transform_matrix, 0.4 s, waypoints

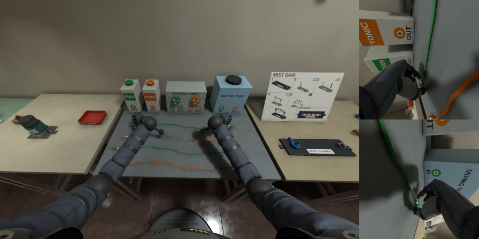R 618 -311 12, 0 -75 -66, 100 0 0, 13, tips 15 27 124, 15 66 126, 6 43 74, -10 40 66, -22 39 59. L 617 282 13, 1 76 -65, -100 1 0, 13, tips 15 -27 125, 15 -67 125, 6 -43 75, -10 -40 66, -22 -39 60. Base. Head 0 47. Camera 130 0 588, 68 0 -73, 0 -100 0
right matrix: 0.002 1.000 0.000 0.618 0.656 -0.001 -0.755 -0.311 -0.755 0.001 -0.656 0.012; gripper: 0.013; thumb: 0.015 0.027 0.124; index: 0.015 0.066 0.126; middle: 0.006 0.043 0.074; ring: -0.010 0.040 0.066; little: -0.022 0.039 0.059
left matrix: -0.002 -1.000 0.008 0.617 -0.652 0.007 0.758 0.282 -0.758 -0.004 -0.652 0.013; gripper: 0.013; thumb: 0.015 -0.027 0.125; index: 0.015 -0.067 0.125; middle: 0.006 -0.043 0.075; ring: -0.010 -0.040 0.066; little: -0.022 -0.039 0.060
base: 0.000 0.000 0.000
head: -0.001 0.819

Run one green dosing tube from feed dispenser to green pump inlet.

right matrix: 0.002 1.000 0.001 0.618 0.657 0.000 -0.754 -0.310 -0.754 0.002 -0.657 0.011; gripper: 0.006; thumb: 0.015 0.032 0.124; index: 0.016 0.061 0.126
left matrix: -0.002 -1.000 0.008 0.618 -0.652 0.008 0.758 0.282 -0.758 -0.004 -0.652 0.012; gripper: 0.005; thumb: 0.015 -0.034 0.125; index: 0.015 -0.062 0.125; little: -0.021 -0.039 0.060
base: 0.000 0.000 0.001
